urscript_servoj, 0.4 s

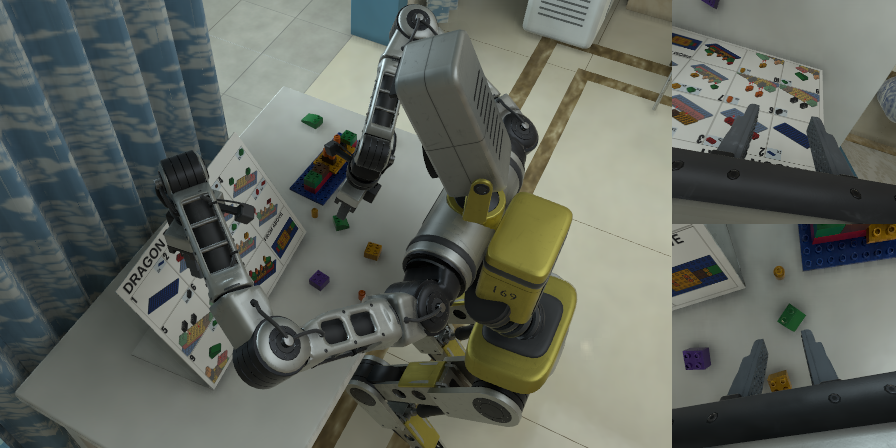R joints 115 21 -105 130 -91 77 107, 320 -43 93, 27 -2 -96, 3 -100 3, 38. L joints 139 56 -110 92 117 -111 43, 400 320 301, -1 0 -100, -13 99 0, 53. Torso joints 235. Base. Camera -128 811 1274, 30 -54 -79, -88 -48 0
servoj([2.0008, 0.3606, -1.8341, 2.2746, -1.5889, 1.3371, 1.8615]) # right
rq_move(168) # right
servoj([2.4221, 0.9845, -1.9188, 1.5987, 2.0461, -1.9360, 0.7497]) # left
rq_move(132) # left
set_torso([0.235])
set_base([0.000, 0.000, 0.0000])

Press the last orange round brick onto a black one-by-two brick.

servoj([1.9003, 0.0246, -1.7328, 2.1058, -1.4397, 1.3276, 1.9547]) # right
set_base([0.000, 0.000, 0.0002])
